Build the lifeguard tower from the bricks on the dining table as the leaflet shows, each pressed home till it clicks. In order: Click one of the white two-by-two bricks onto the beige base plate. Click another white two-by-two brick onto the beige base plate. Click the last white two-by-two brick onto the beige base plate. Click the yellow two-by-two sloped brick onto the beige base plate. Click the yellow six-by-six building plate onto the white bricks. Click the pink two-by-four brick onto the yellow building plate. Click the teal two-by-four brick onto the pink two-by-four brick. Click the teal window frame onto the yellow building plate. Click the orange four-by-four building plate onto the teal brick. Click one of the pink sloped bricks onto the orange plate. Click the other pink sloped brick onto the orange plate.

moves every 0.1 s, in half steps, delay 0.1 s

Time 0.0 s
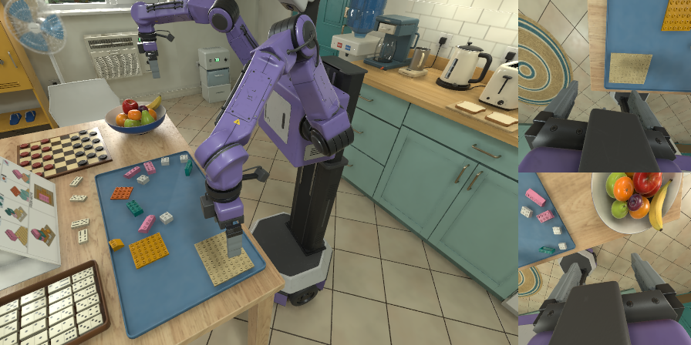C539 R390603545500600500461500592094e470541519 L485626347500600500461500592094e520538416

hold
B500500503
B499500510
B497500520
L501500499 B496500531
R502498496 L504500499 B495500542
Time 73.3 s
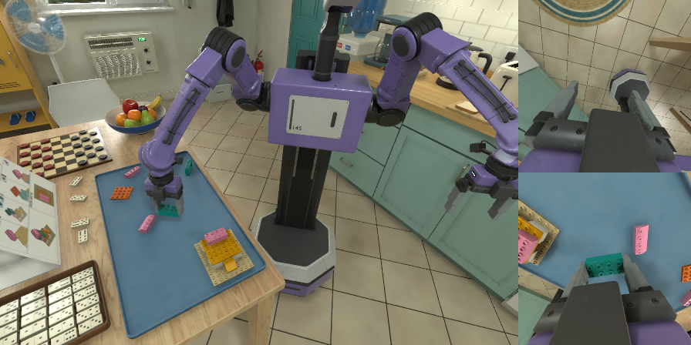C539 R436663398499600500400499506062e480550441 L639626370500600500402500517094e600538436

R661500428500422500500
R648500432500428500500
R615500447501444499500
R580500463500460497500
R543500481
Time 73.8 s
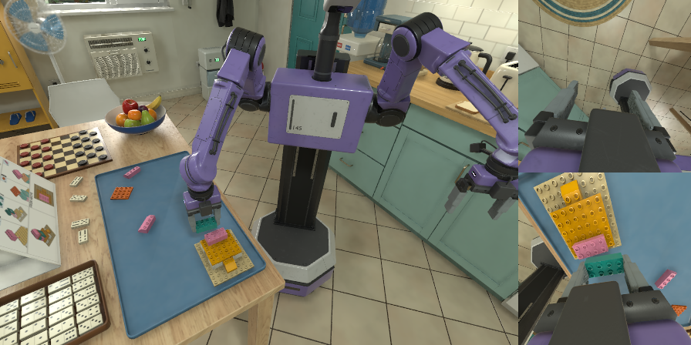C539 R466663385499600500410499457062e493550439 L639626370500600500402500517094e600538436

hold
hold
hold
hold
R500502500
R500506500
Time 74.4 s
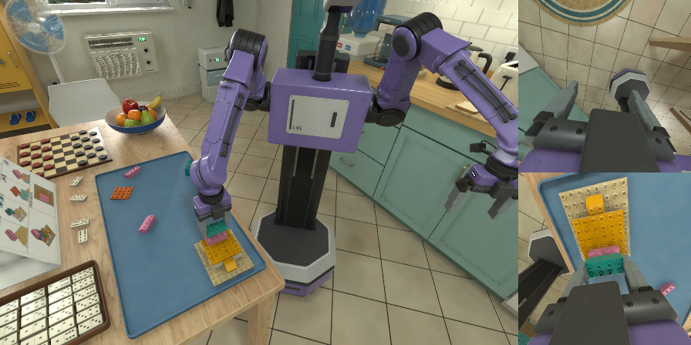C539 R472663382500600500414500448062e494550439 L639626370500600500402500517094e600538436

R500512500
R500516500
R500516500
R500516500
R500518500
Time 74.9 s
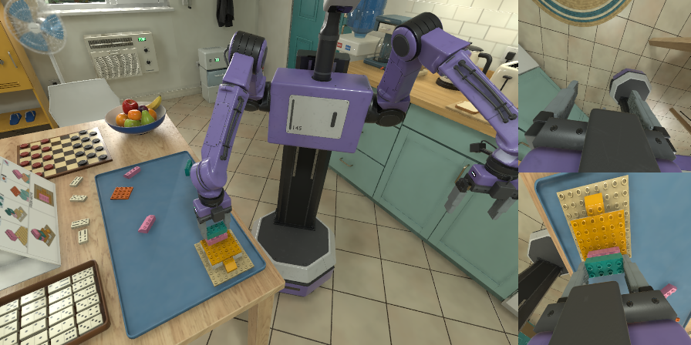C539 R472665382500600500414500449062e494551438 L639626370500600500402500517094e600538436

R500524500
R500526500
R500530500
R500530500503500500500
hold
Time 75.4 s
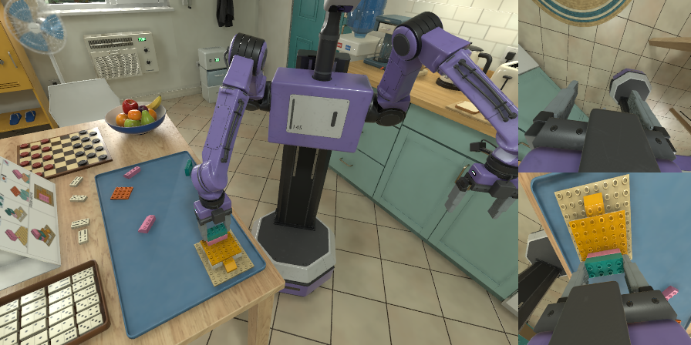C539 R472667382500600500414500448063e493553436 L639626370500600499402500517094e600538436

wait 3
R500518500500500500500
R500512500
R500506500
R500502500500500500510
R500500500500500500508
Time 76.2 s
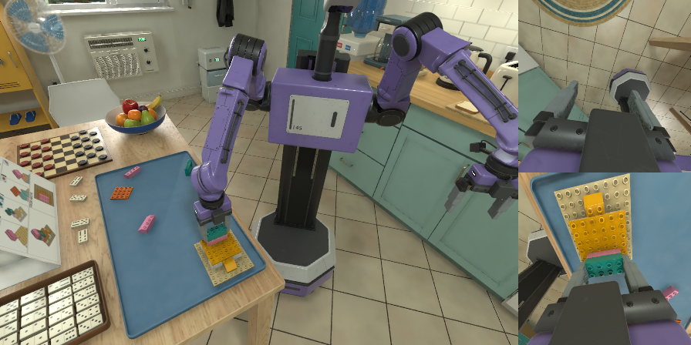C539 R472667382500600500414500448062e493553436 L639626370500600500402500517094e600538436

R499494499
R500480500
R500468503
R499454501e514478520
R496450507500504500500
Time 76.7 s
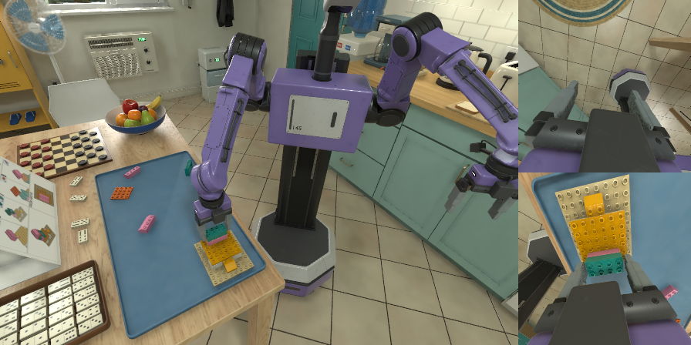C539 R472666382500600500414500448070e493551437 L639626370500600500402500517094e600538436

R486460526500518500500
R473476553500536500511
R452498592500562500500
R434514623500582500500
R421536646500598500500
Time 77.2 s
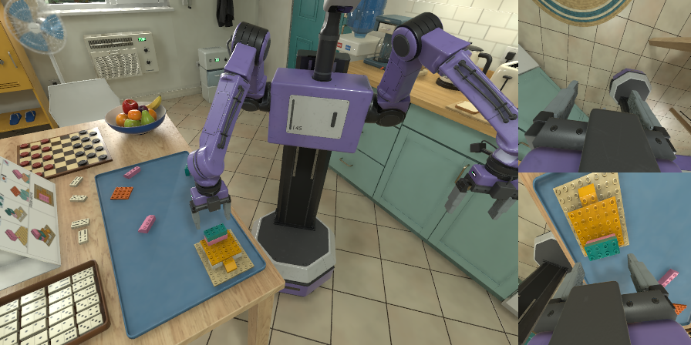C539 R468659388500600500408500461081e495546443 L639626370500600500402500517094e600538436

R417550657500606500500
R419546662500608500500e463488519
R421532665501610501500
R424516668501610501500
R428506669501610501500
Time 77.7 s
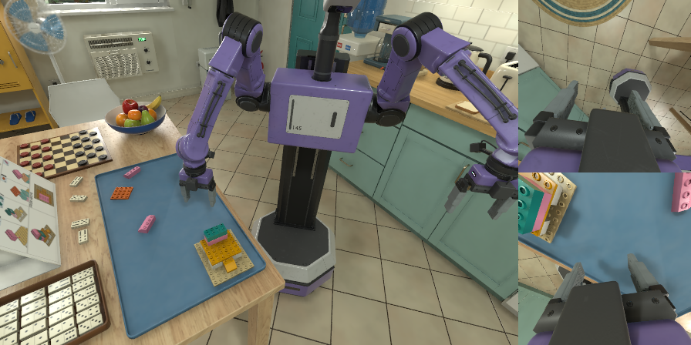C539 R453667417500600499404500528081e489542448 L639626370500600500402500517094e600538436

R431502669501610499500
R435500671501610499500
R438500671501610499500e446492539
R441500671503608500500
R446500658501600501500
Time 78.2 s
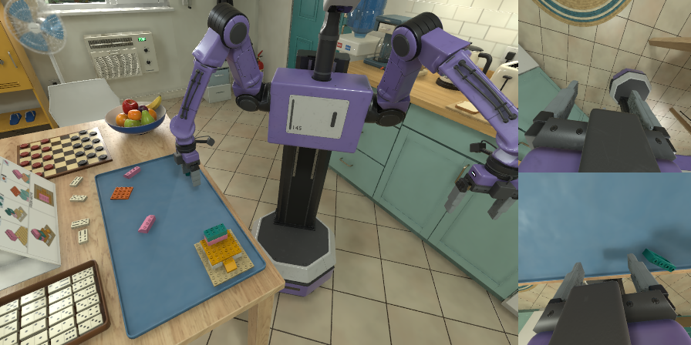C539 R440667450501600499448501585081e479539457 L639626370500600500402500517094e600538436

R453500637503586503500
R467500599501562501500
R478500562503538500500
hold
hold
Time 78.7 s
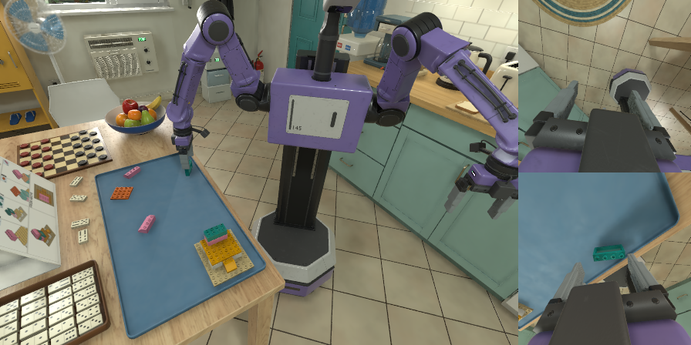C539 R432667474501600499499501600081e470538463 L639626370500600500402500517094e600538436

R497500503501502501500
hold
R499500501
hold
hold
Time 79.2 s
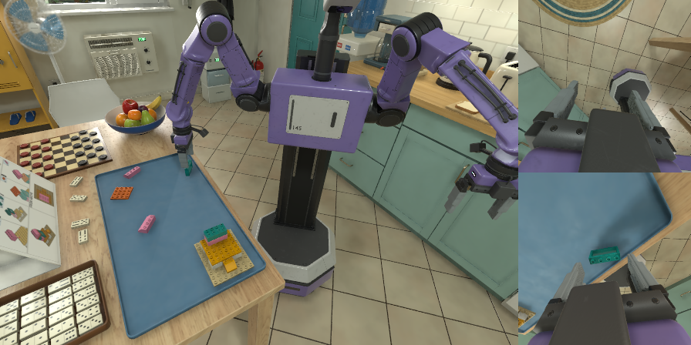C539 R431667476500600500502500600081e469539463 L639626370500600500402500517094e600538436

R500504500
R500512500
R500530500
R500544500
R499552501
R499550501
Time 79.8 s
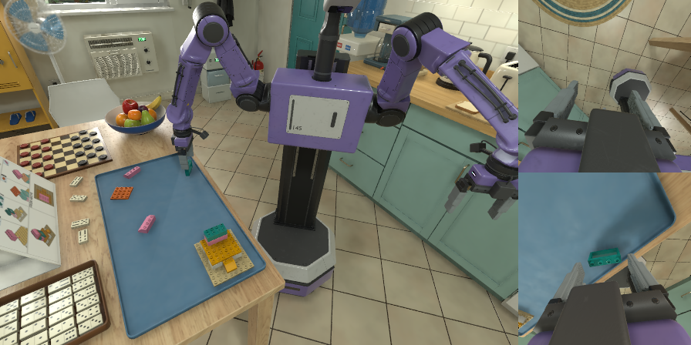C539 R431671476500600500502500600081e465540464 L639626370500600500402500517094e600538436

R500536500
R500520500500500500470
hold
hold
hold
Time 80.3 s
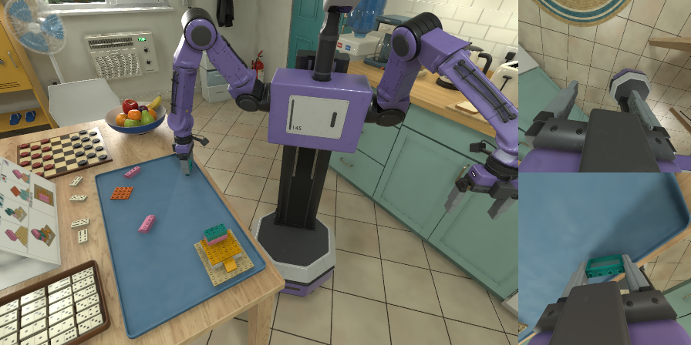C539 R431677476500600500502500600062e458543467 L639626370500600500402500517094e600538436

R500498500
R500488497
R502470493500496500500
R509436472500484500500
R519406444500468500500
R533390403500444500500e670460453
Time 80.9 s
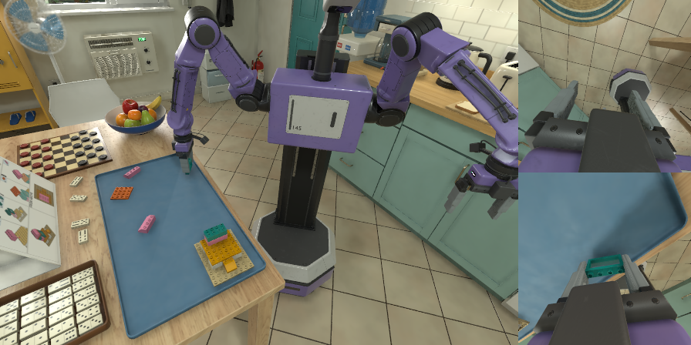C539 R431674475500600500500500600063e462541465 L639626370500600500402500517094e600538436

R546394368500424500500
R554424345500410500500
R557456333501404499500
R560482331500400497500
R563494328500400497500e540512476
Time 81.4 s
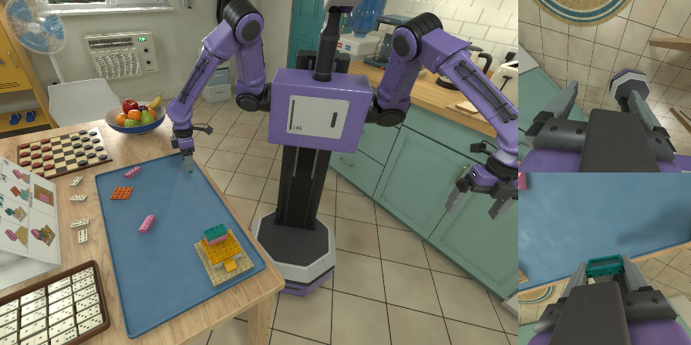C539 R439656451499600501455499589063e491536458 L639626370500600500402500517094e600538436

R569498328499398499500e529514473
R574498328499398499500e524518467
R580500331497398497500e517520465
R584500333497400497500
R587502336497400497500
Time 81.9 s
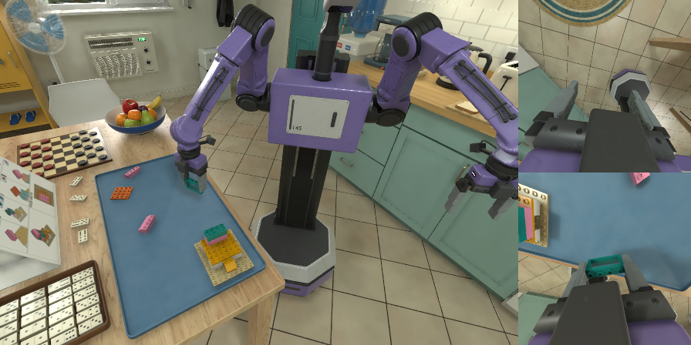C539 R453656416499600501407499537063e498540451 L639626370500600500402500517094e600538436

R591500337499400499500
R595500339499400499500
R594500343499402499500
R583500364497414497500
R566500389496430498500e500538459
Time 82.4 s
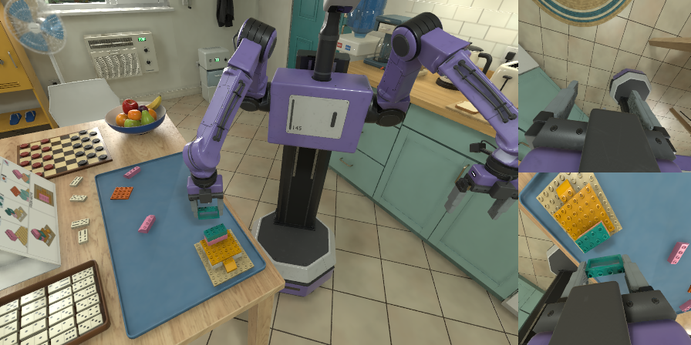C539 R468656389499600501402500479063e499546443 L639626370500600500402500517094e600538436

R542500428496454498500
R524506458497474500500
R510526482
R504546493
R501554499
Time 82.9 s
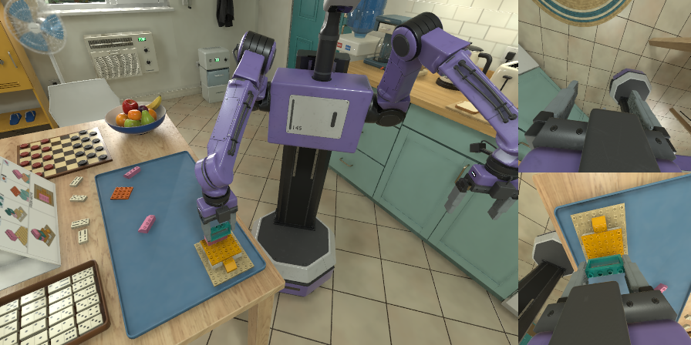C539 R477657374500600500414500449063e499551437 L639626370500600500402500517094e600538436

R500550500
R500532500
hold
hold
hold
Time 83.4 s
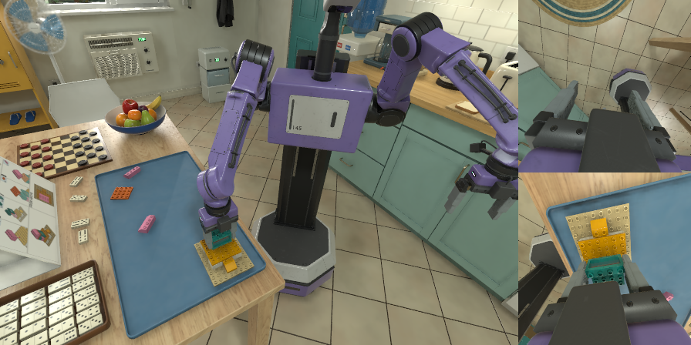C539 R477665374500600500414500448063e498555434 L639626370500600500402500517094e600538436

hold
R500502500
R500504500
R500510500
R499516501500498500500
R499516501
R500516500
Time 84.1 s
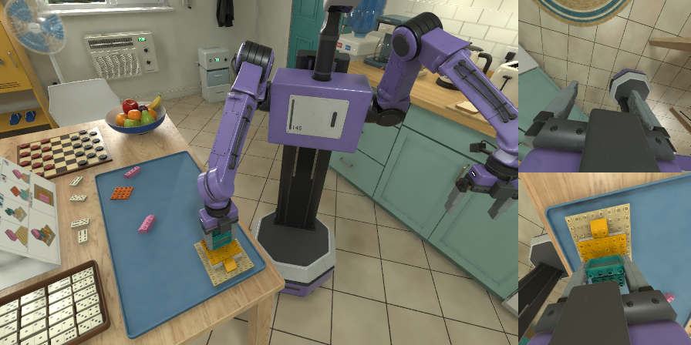C539 R477666374500600500414500448063e498556433 L639626370500600500402500517094e600538436

R500516500
R500518500
R500520500
R500520500
R500522500
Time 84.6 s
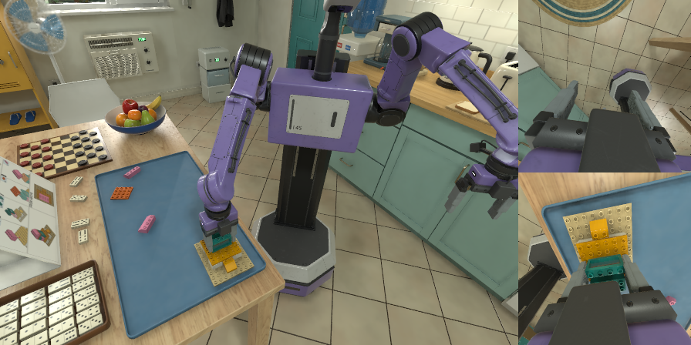C539 R477669374500600500415500448063e497557432 L639626370500600500402500517094e600538436

hold
R500522500503500500500
hold
hold
hold
R500518500
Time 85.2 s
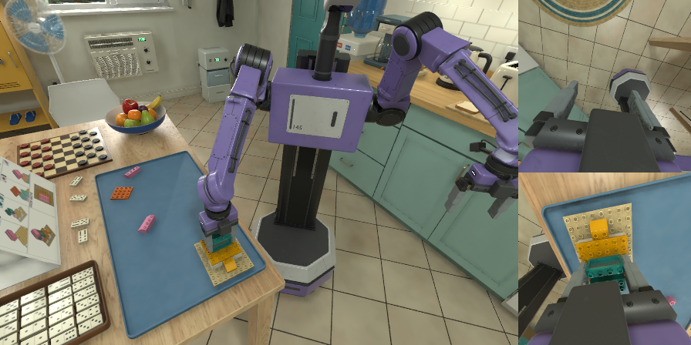C539 R477669374500600500415500448063e497558432 L639626370500600499402500517094e600538436

R500512500
R500504500
R500496500
R500494500
hold
hold
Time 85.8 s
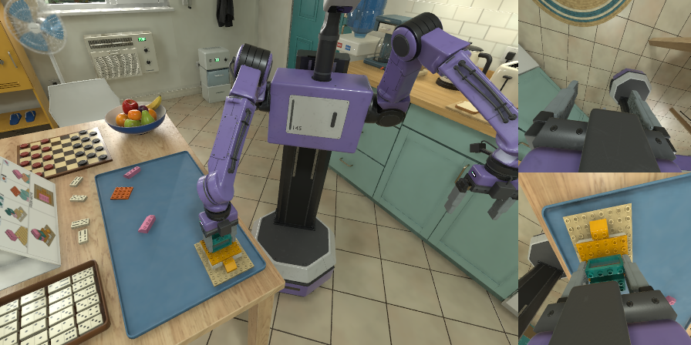C539 R477668374500600501415500448063e497557433 L639626370500600500402500517094e600538436

R500498500499502501500
R500504500
R500508500
R500514500500500500500
R500518500
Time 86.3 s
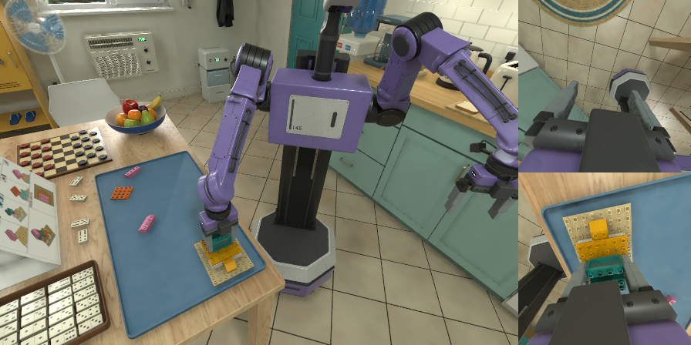C539 R477668374500600500414500448063e498557433 L639626370500600500402500517094e600538436

R500518500
R500520500
hold
hold
hold
R500506500
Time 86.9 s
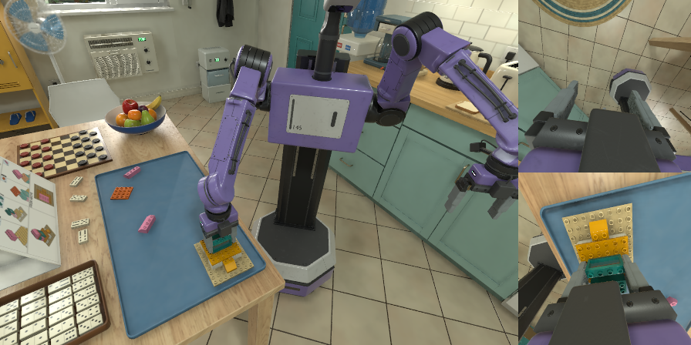C539 R477670374500600500414500448063e497558432 L639626370500600500402500517094e600538436

R500500500500500500510
R500500500500500500508
R499494499
R500480500
R501468501
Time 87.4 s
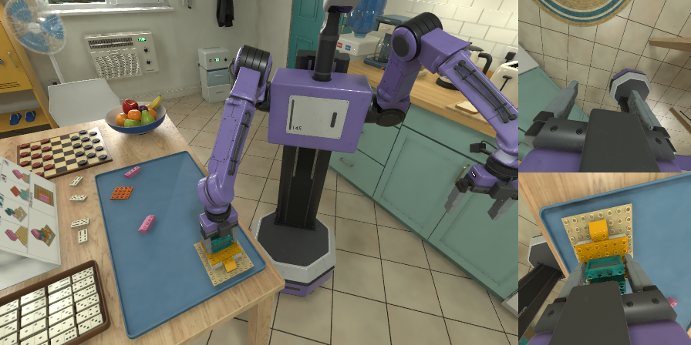C539 R477670374500600500414500448071e497558432 L639626370500600500402500517094e600538436

R500452500e509476519
R500444500e511474523
R497452500e508478520
R494470505e501486513
R474488516500504500500e490488510
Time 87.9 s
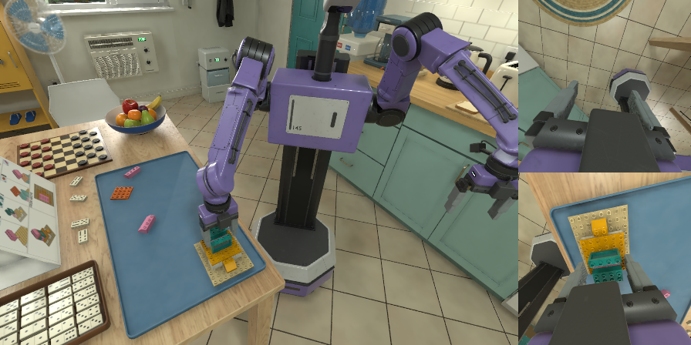C539 R477661374500600500414500448071e499554435 L639626370500600500402500517094e600538436

R448496532500506500491e476486512
R412500555500512500500e458480517
R383500574500516500500e443476524
R361500589500520500500e430476528
R351504596500520500500e420482529
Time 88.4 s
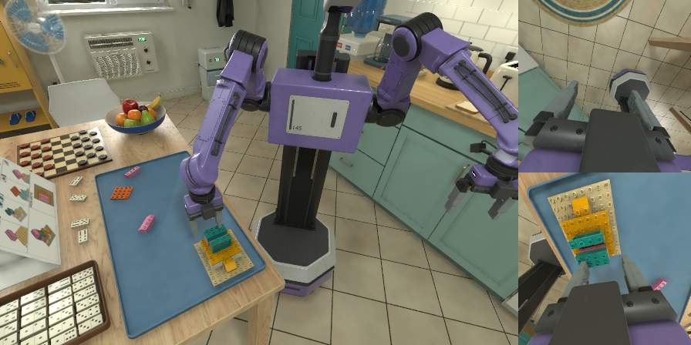C539 R463660382500600500411500454062e494551438 L639626370500600500402500517094e600538436

R348518599501520499500e413494524
R347536600501520499500e406508517
R346558599500520500500
R347574600501520501500
R346566599501522501500
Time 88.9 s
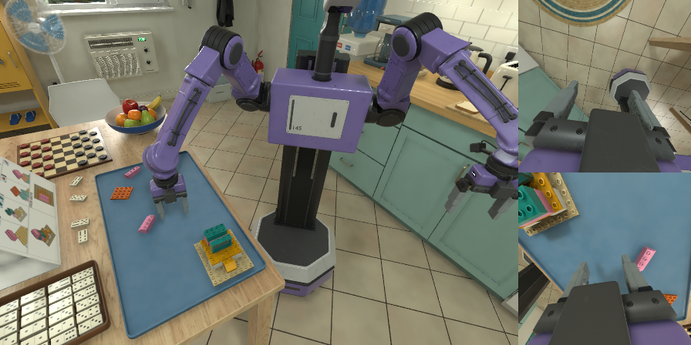C539 R434665400501600500406501466062e476550443 L639626370500600500402500517094e600538436

R346546599501522501500
R344524600500522503500
R344510600500520503500
R346504601500520503500e417534546
R346500599500520500500e419540546
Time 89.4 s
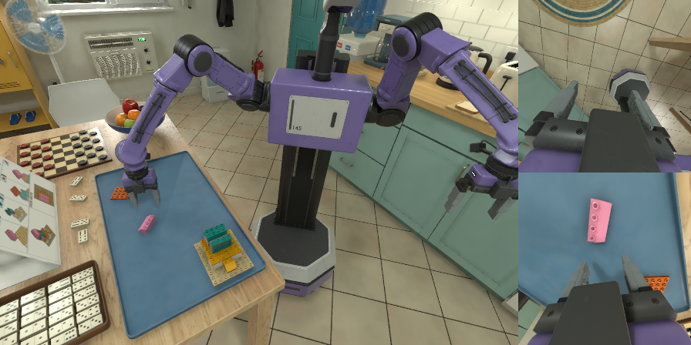C539 R405673419500600500402500479062e456557448 L639626370500600500402500517094e600538436

R351500596500520500500
R361500589500518500500
R390500570500516503500
R424500550
R457498527500506503500
